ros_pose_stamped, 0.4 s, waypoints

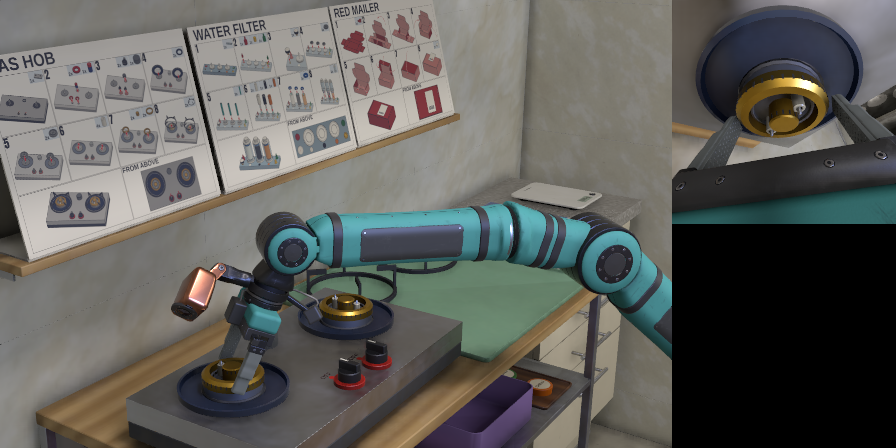R 793 775 119, 28 30 -91, -73 69 0, 108. Camera -75 1906 831, 49 -81 -31, -86 -51 0
pose: {position: {x: 0.7930, y: 0.7752, z: 0.1187}, orientation: {x: -0.387, y: 0.898, z: 0.083, w: 0.190}}
gripper: {position: 0.1078}

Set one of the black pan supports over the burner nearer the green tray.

pose: {position: {x: 0.7930, y: 0.7721, z: 0.1415}, orientation: {x: -0.388, y: 0.898, z: 0.083, w: 0.190}}
